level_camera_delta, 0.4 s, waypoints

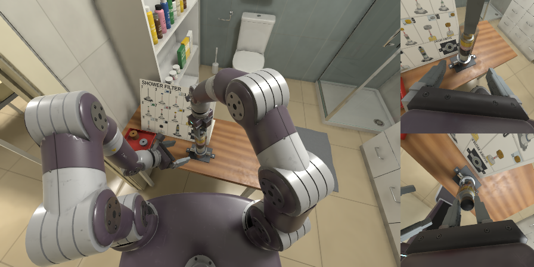R 2 598 414, 0 100 0, 71 0 70, 33. L -90 621 324, 60 61 51, 64 0 -77, 94. Base. Head 0 56. Camera 816, 0 83 56, 100 0 0

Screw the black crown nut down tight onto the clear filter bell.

R499500500500491500507 L500500500 B500500500 E500500
